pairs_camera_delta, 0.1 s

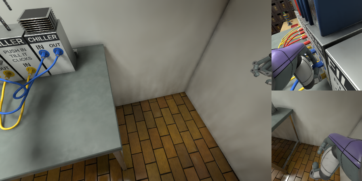R 403 -31 418, -42 74 53, -17 -63 75, 16, tips 17 25 107, 17 68 108, 6 43 74, -10 40 66. L -613 -109 564, -5 32 94, 99 -13 10, 2, tips 18 -36 105, 18 -61 109, 6 -45 62, -10 -43 56. Base. Head 0 52. Camera 501, 0 -62 -79

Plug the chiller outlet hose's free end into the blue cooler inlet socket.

R: position x=+0 y=+1 z=-1 rotation rx=+0.1 ry=+0.0 rz=+0.0 grip=-1 thumb thumb_x=+0 thumb_y=+0 thumb_z=+0 index index_x=+0 index_y=+0 index_z=+0 middle middle_x=+0 middle_y=+0 middle_z=+0 ring ring_x=+0 ring_y=+0 ring_z=+0 | L: position x=-1 y=+2 z=-2 rotation rx=+0.0 ry=-0.4 rz=-0.2 grip=-2 thumb thumb_x=+0 thumb_y=-7 thumb_z=-3 index index_x=+1 index_y=+9 index_z=-4 middle middle_x=+0 middle_y=+0 middle_z=+0 ring ring_x=+0 ring_y=+1 ring_z=-1 | base forward=+0 left=+0 turn_left=+0.0 | head pan=+0.1 tilt=+0.0
